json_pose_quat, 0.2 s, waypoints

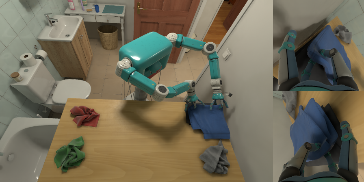R 562 56 923, 66 -11 -75, -56 59 -58, 2, tips 0 2 119, 75 0 122, 0 17 119, -77 0 122. L 700 214 921, 70 -44 -57, 47 -32 82, 2, tips 0 9 122, 76 0 122, 0 -7 117, -76 0 122. Base. Camera 588 -670 1881, -40 40 -82, 67 74 4
{"right": {"position": [0.562, 0.056, 0.923], "rotation": [0.291, -0.404, 0.842, -0.206], "gripper": 0.002, "thumb": [0.000, 0.002, 0.119], "index": [0.075, 0.000, 0.122], "middle": [0.000, 0.017, 0.119], "ring": [-0.077, 0.000, 0.122]}, "left": {"position": [0.700, 0.214, 0.921], "rotation": [0.405, 0.779, 0.420, 0.230], "gripper": 0.002, "thumb": [0.000, 0.009, 0.122], "index": [0.076, 0.000, 0.122], "middle": [0.000, -0.007, 0.117], "ring": [-0.076, 0.000, 0.122]}, "base": [0.000, 0.000, 0.000]}

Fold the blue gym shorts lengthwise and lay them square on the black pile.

{"right": {"rotation": [0.292, -0.404, 0.842, -0.205], "gripper": 0.000, "thumb": [0.000, 0.025, 0.097], "index": [0.076, 0.000, 0.121], "middle": [0.000, -0.017, 0.092], "ring": [-0.078, 0.000, 0.121]}, "left": {"position": [0.699, 0.214, 0.921], "rotation": [0.405, 0.781, 0.417, 0.230], "gripper": 0.000, "thumb": [0.000, -0.019, 0.097], "index": [0.075, 0.000, 0.122], "middle": [0.000, 0.023, 0.090]}}
